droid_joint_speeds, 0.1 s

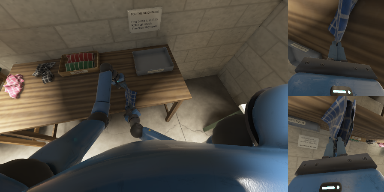R joints -55 -15 109 -54 -55 40, 425 26 114, 89 12 -45, -31 88 -37, 13. L joints -10 30 71 22 -96 14, 600 36 107, 0 -37 -93, 0 93 -37, 5. Torso joints 748. Base. Camera 94 -12 836, 47 -9 -88, -19 -98 0

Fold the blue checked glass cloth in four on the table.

[-0.06, 0.09, -0.22, -0.04, 0.09, -0.52, 0.91, 0.24, -0.11, -0.13, 0.43, 0.23, -0.33, 0.95, 0.000, 0.000, 0.000, 0.00]
